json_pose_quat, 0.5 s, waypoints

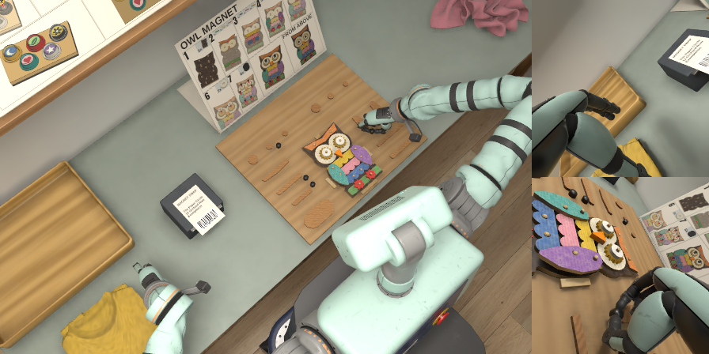R 387 -371 25, 0 0 -100, 80 60 0, 4, tips 14 26 90, 16 49 92, 5 37 56. L 401 334 190, -1 0 -100, -100 0 1, 81, tips 13 10 103, 18 -89 104, 3 -90 105. Base. Camera 76 344 1431, 27 -27 -93, -67 -74 2
{"right": {"position": [0.387, -0.371, 0.025], "rotation": [0.001, -0.447, -0.895, 0.001], "gripper": 0.004, "thumb": [0.014, 0.026, 0.090], "index": [0.016, 0.049, 0.092], "middle": [0.005, 0.037, 0.056]}, "left": {"position": [0.401, 0.334, 0.190], "rotation": [0.003, 0.708, -0.706, -0.002], "gripper": 0.081, "thumb": [0.013, 0.010, 0.103], "index": [0.018, -0.089, 0.104], "middle": [0.003, -0.090, 0.105]}, "base": [0.000, 0.000, 0.000]}

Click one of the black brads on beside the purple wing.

{"right": {"position": [0.382, -0.311, 0.050], "rotation": [0.001, -0.451, -0.893, 0.002], "gripper": 0.000, "thumb": [0.015, 0.030, 0.089], "index": [0.016, 0.045, 0.090], "middle": [0.005, 0.037, 0.055]}, "left": {"position": [0.400, 0.334, 0.190], "rotation": [0.004, 0.708, -0.706, -0.001]}}
